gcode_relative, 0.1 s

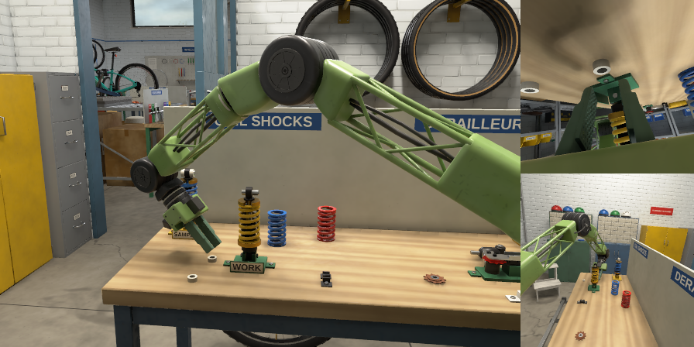R 875 216 34, -60 -31 -74, 46 -89 0, 30. Base. Camera 86 773 429, 73 -65 -21, -67 -75 0

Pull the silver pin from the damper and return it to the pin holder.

G91 G1 X0.5 Y-1.9 Z19.7 A2.0 B-2.3 C1.0 S30.3
